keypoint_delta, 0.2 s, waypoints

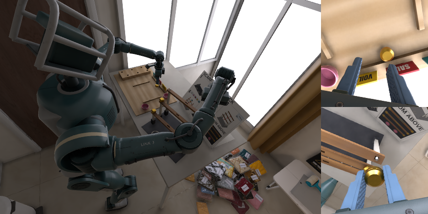R 278 569 505, -1 100 0, 98 1 -21, 28. L 37 780 972, -1 100 -1, 4 1 100, 41. Base. Camera 869, 6 74 67, 100 -8 0

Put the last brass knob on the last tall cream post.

R500500500527500494473499506 L498503506491499497510500507 B500500500
